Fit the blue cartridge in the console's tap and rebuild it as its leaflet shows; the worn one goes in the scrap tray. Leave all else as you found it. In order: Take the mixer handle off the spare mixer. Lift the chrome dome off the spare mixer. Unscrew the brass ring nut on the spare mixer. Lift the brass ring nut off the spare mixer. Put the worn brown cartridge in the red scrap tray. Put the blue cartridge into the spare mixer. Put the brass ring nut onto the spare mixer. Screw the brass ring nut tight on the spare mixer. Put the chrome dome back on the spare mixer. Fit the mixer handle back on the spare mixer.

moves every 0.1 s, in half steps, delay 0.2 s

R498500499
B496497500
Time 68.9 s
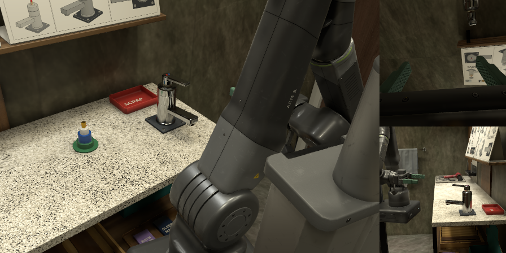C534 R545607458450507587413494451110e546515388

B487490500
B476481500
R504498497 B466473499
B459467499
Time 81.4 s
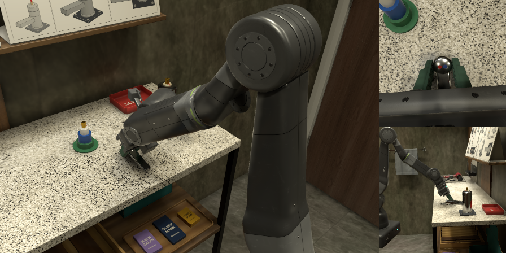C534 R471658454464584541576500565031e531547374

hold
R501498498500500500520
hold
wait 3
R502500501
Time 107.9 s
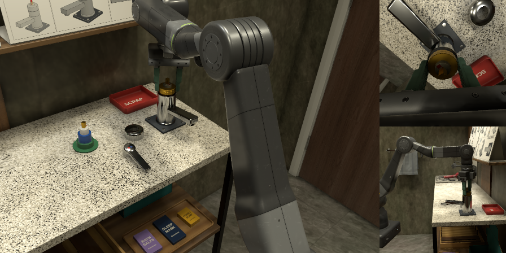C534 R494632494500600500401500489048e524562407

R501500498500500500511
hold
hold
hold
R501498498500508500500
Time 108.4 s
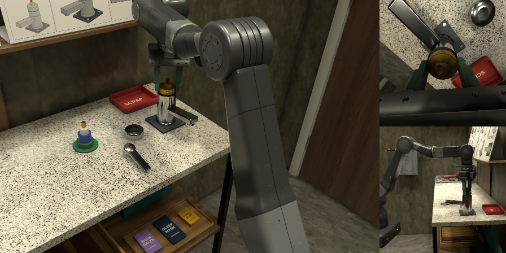C534 R494633494500600500401500489059e524562407

R501496498500550500500
R501498498500592500500
R501498498500610500500
R501498498500614500500
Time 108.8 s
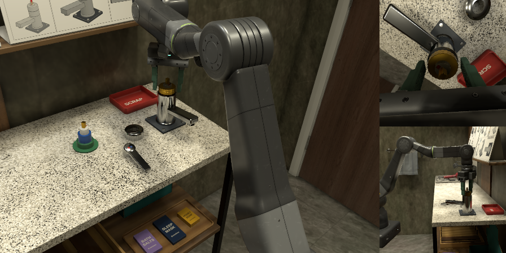C534 R494632494500600500403500525059e524562407

R501498498500616500500
R501500498500616500500
R501500498500616500500
R501498498500616500500
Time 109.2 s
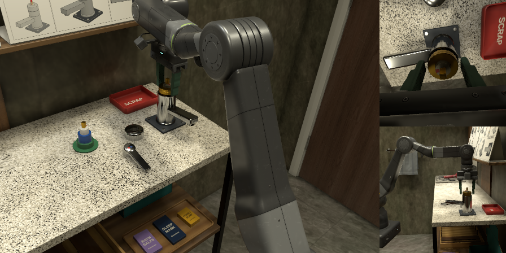C534 R494633494500600500458500591059e524562407

R501498498500614500500
R501498498500614500500
R501498498500616500500
R501498498500616500500
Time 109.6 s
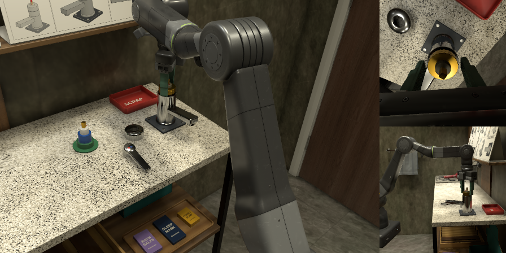C534 R494633494500600500543500590059e524562407

R501498498500614500500
R501498498500614500500
R501500498502616501500
R501500498502616501500
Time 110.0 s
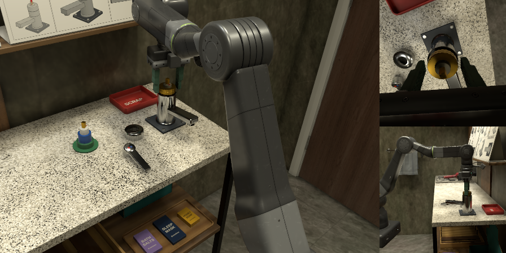C534 R494632494500600500597500524059e524562407

R501498498499614502500
R500498500499614502500
R500498500500616500500
R501498498500616500500
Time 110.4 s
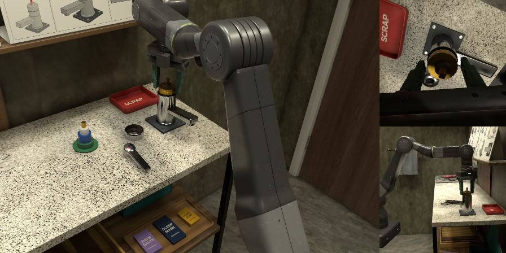C534 R494633494500600500581500441059e524562407

R502498496500614500500
R501498498500606500500
R501498498500566500500
R501500498502524501500
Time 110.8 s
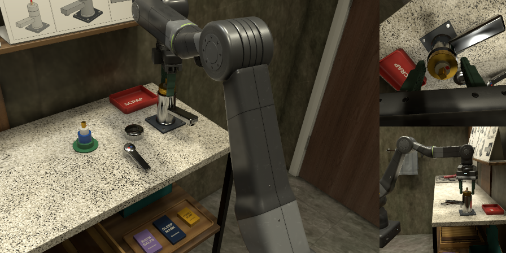C534 R494632494500600500508500400059e524562407

hold
hold
R501498498500498500460
R501498498500498500460
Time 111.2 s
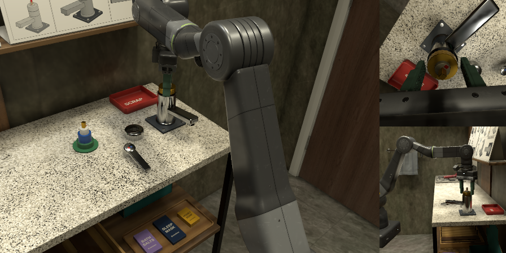C534 R494633494500600501497501400059e524562407

R501498498500500500460
R501498498500500500460
R501498498500492500490
R501498498500452500490
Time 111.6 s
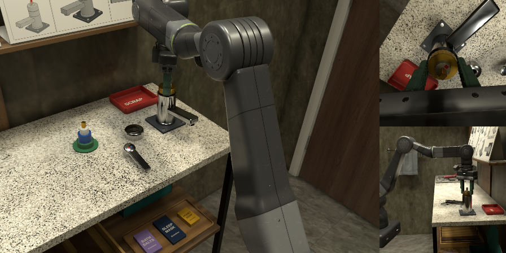C534 R494633494500600501498501400048e524562407

R501498498500408500490
R501496498500388500500
R501496498500384500500
R501496498500384500500
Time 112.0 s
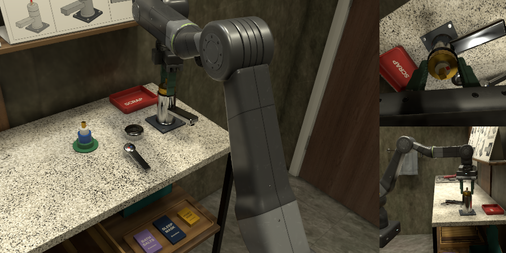C534 R494633494500600500553500415048e524562407

R501496498501386498500
R501496498501386498500
R501496498500384500500
R501496498500384500500
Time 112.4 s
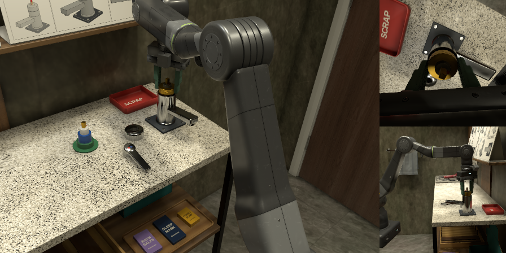C534 R494632494500600500599500487048e524562407

R501494498501384498500
R501494498501384498500
R501494498501386498500
R501494498501386498500
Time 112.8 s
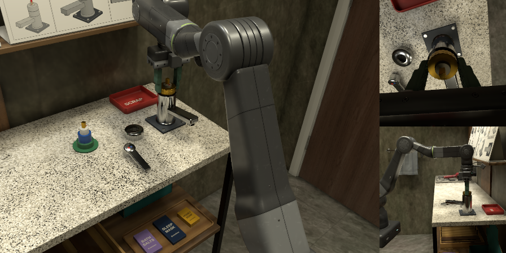C534 R494632494500600500573500569048e524562407

R501494498502384501500
R501494498502384501500
R501494498503384499500
R501492498503384499500
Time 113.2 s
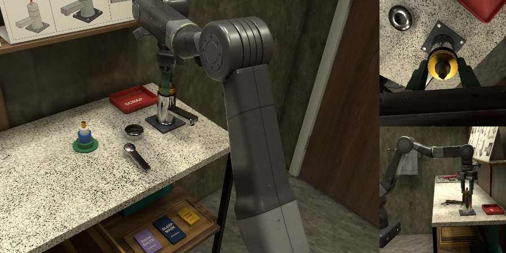C534 R494632494500600499494500600048e524562407

R501492498502386501500
R501492498502386501500
R501492498502384501500
R501492498502384501500
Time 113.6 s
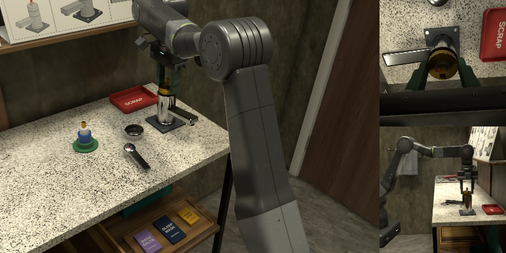C534 R494632494500600500419500559048e524562407

R501494498502392501500
R501500498500434500500
R501500498500478500500
hold
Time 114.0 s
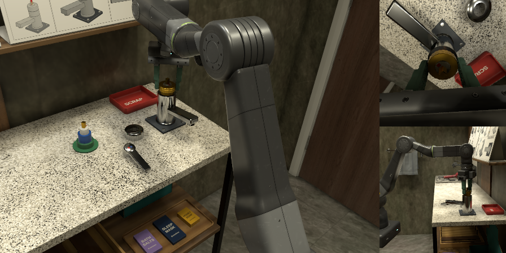C534 R494631494500600500400500490048e524562407

hold
R501470498
R501442498500502500500
R502432492500508500500
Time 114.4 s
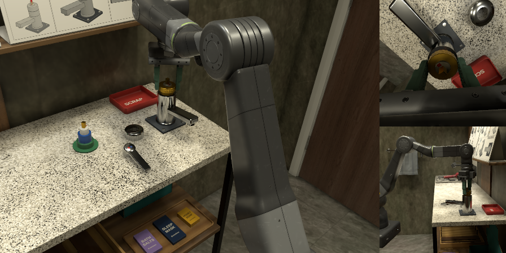C534 R494629494500600500401500489048e525562407

R501440480500520500500
R500466462500544500500
R502500445498568499500
R502538433500578500500
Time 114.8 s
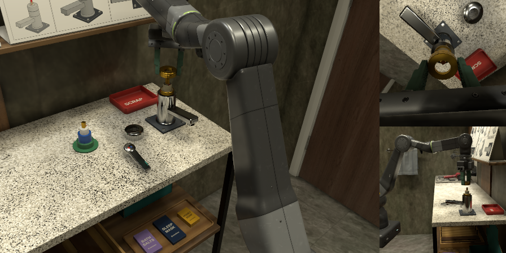C534 R494618490500600501400500507048e526559402

R502570428500580500500
R502590428500580500500
R501598430500576500500
R502598433500572500500
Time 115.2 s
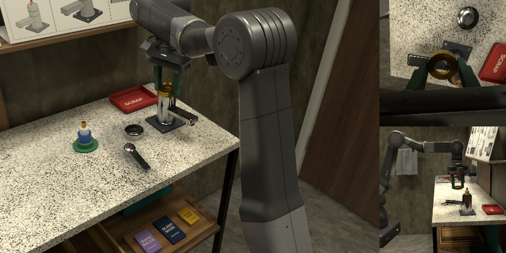C534 R494632475500600501422500563048e529553392

R502592437499566502500
R501580455499546502500
R502566474500526500500
R501550489
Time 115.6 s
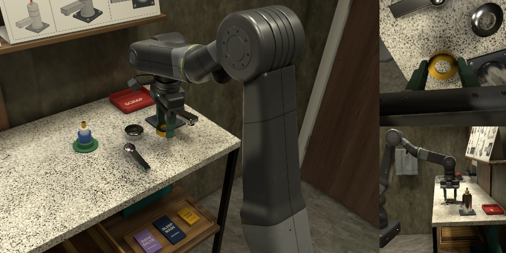C534 R494652463500600500459500591048e529551388

R502532496500502500500
R501516498
hold
R501500498
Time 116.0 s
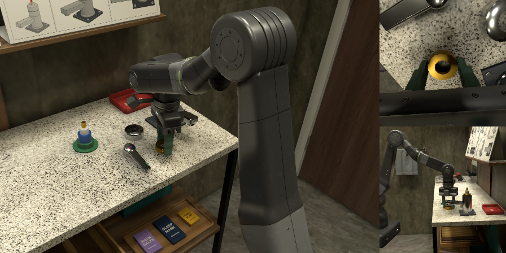C534 R494660461500600500463500593048e527553390

hold
R501500498500500500516
hold
hold
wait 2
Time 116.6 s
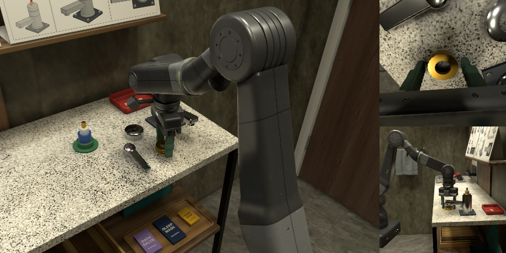C534 R494661461500600500463500593064e527553390

hold
R502466501500504500489
R502430505501510503500
R500404521498532508500
R498392538497556514500
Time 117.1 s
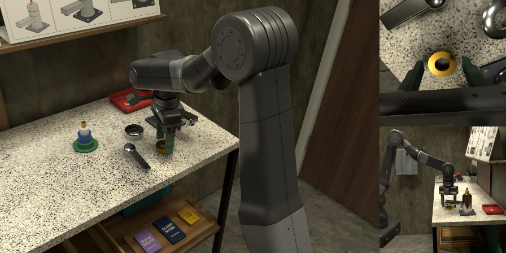C534 R494653462500600500467500594064e529551387

R497388548499568515500
R497388553501574516500
R497406557503578520500
R499432561506582519500
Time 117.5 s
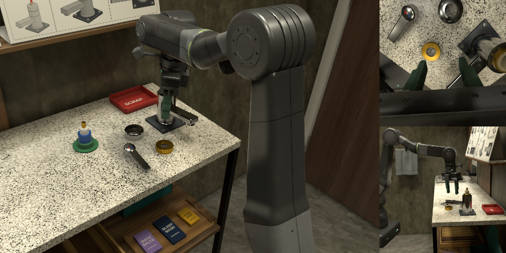C534 R494629472489599502515499599053e534550387

R500460564509584518500
R499482565512582516500
R501496562514578512500
R503508554513570509500
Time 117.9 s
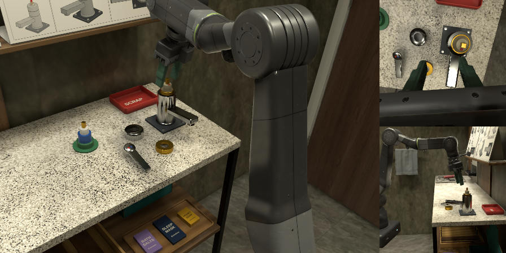C534 R493619486482597518571500571053e535550389

R504530536510546507500
R503550515505522503500
R503548504
R501534498502502501500
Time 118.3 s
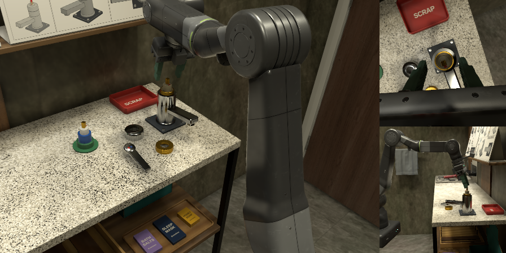C534 R494625495486594531591500540053e533552391

R501518498
hold
hold
hold
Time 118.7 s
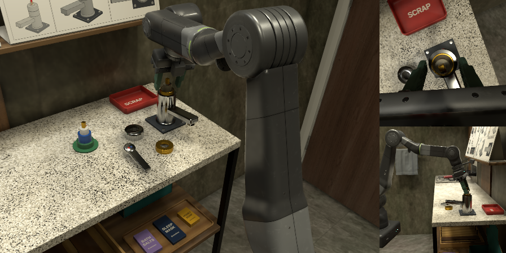C534 R494630495486594531592500540053e532552392

R501498498500500500460
R501498498500500500460
R501498498500500500460
R501498498500500500462
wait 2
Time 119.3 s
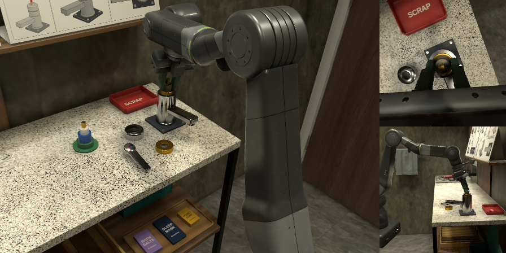C534 R494630495486594531592500540023e532552392

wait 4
R501476498
R501452498
R501440498
R498442499
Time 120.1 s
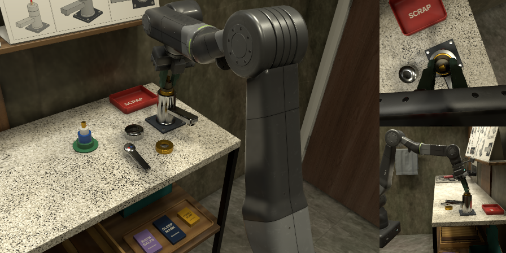C534 R494625495486594531592500540022e533552391

R490446506502500501500
R478454516506502501500
R455478533510506503500
R437508546512510504500
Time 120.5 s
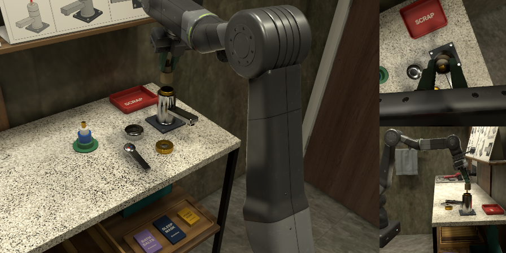C534 R491614497486593533592500539022e532552391

R436548548513508505500
R444574541513506505500
R458586532509506505500
R466586525507506504500
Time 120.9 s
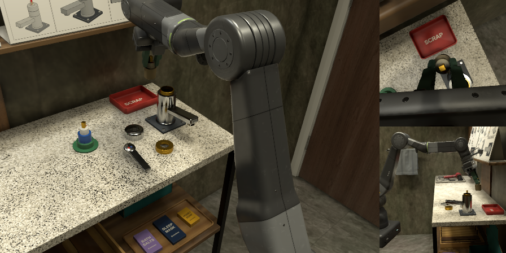C534 R478623507486590542594499533022e524558399

R477570517507504504500
R483548511505502503500
R493524505
hold
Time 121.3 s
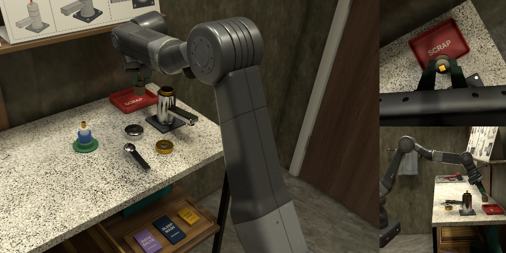C534 R472638511485588546595500530022e518562404

hold
hold
R493510517
R488522532
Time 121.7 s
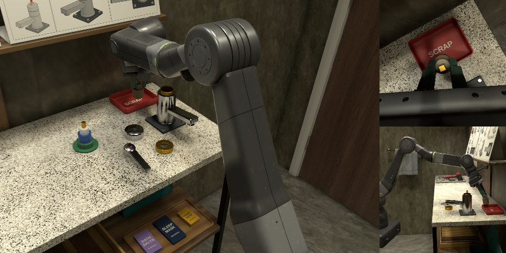C534 R471640511485587546595500530022e518563404

R489532528
R494530515
R498526504
R500522500
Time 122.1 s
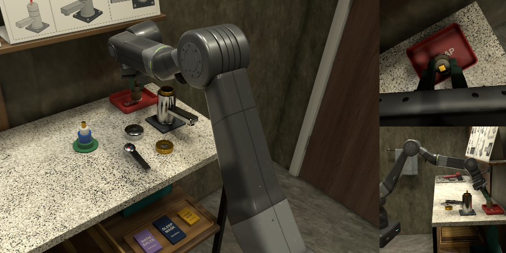C534 R469646517485588546595500530022e515568410

R501510498
hold
hold
hold
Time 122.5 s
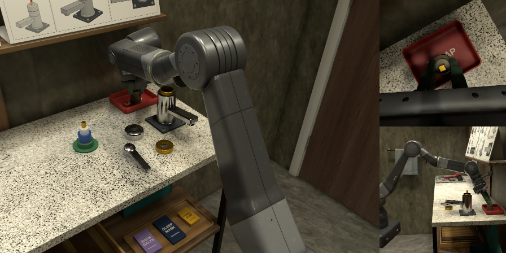C534 R469649517485587546595500530022e514568410

R503498499500500500521
hold
R501498498
hold
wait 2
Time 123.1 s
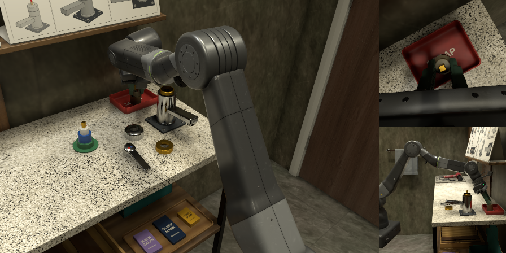C534 R469649517485587546595500530042e514568411

hold
hold
R506480480
R511462458500498500500
R501456439498484499500
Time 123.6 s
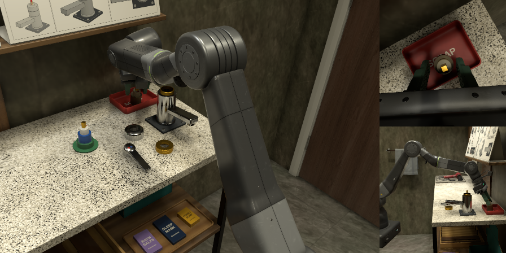C534 R469648516485588546595500530043e515567409

R484464428493468496500
R463476417490448493500
R447484408489434492500
R440488405487426491500
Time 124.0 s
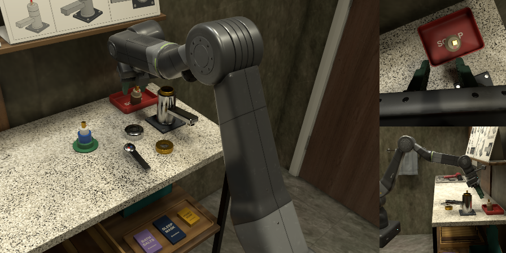C534 R466640500478590538586499552043e519560399

R440488405488424489500
R441488406490424485500
R444486405492424485500
R448488411494428486500
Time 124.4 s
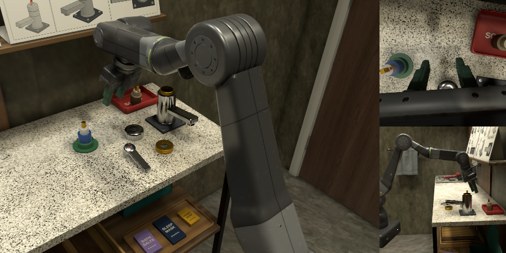C534 R453638480471594516545499589043e517558394

R453490418496434486500
R462492435497448489500
R475492453498464492500
R490496476500480496500
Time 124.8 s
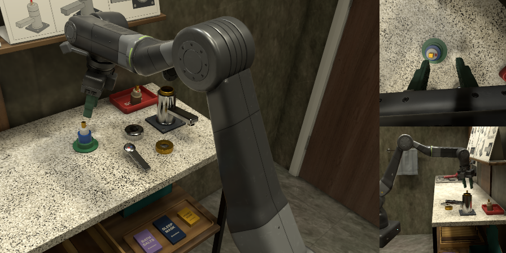C534 R442636462477597500498499600043e512559391

R498498492
hold
hold
hold
hold
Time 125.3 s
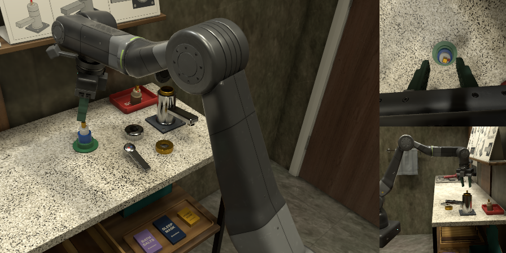C534 R441635459479598498489500599043e511559390

R504498502
hold
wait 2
R502522501
R501544503
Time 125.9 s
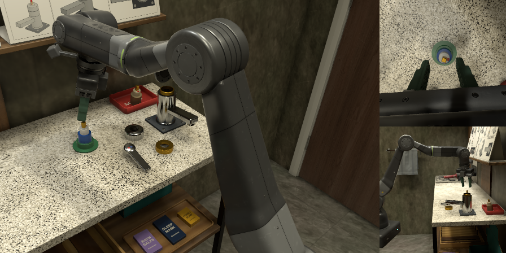C534 R441635460479598498489500599043e511559390

R501550503
R502542501
R503534499
R501526498
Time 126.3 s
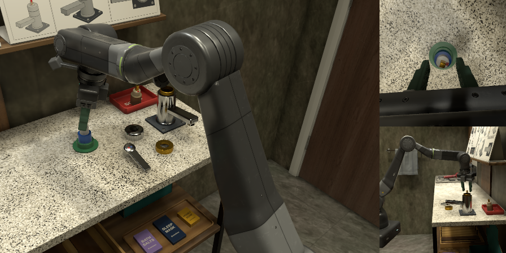C534 R441645460480598498489500599043e509561392

R503514499
R503502499
hold
hold
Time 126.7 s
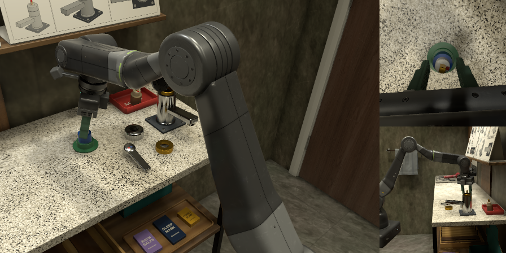C534 R441649460479598498489500599043e508561393

R501498498500500500460
R501498498500500500460
R503498499500500500460
hold
R503498499500500500477
hold
